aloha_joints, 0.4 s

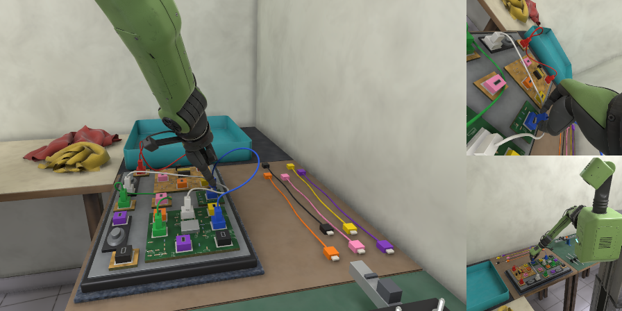R joints -47 73 96 -4 39, 329 -495 80, 19 -31 -93, 89 46 3, 6, tips 11 31 124, 17 59 126, 7 45 63, -10 43 56. Torso joints 803. Base. Camera -295 -717 359, 92 24 -32, 25 -97 -1
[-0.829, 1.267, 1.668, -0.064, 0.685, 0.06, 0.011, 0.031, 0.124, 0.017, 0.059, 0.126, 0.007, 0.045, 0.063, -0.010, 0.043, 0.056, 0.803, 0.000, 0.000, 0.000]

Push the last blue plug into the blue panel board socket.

[-0.890, 1.470, 1.611, 0.031, 0.923, 0.00, 0.015, 0.040, 0.122, 0.017, 0.050, 0.123, 0.007, 0.045, 0.063, -0.010, 0.042, 0.056, 0.803, 0.000, 0.000, 0.000]
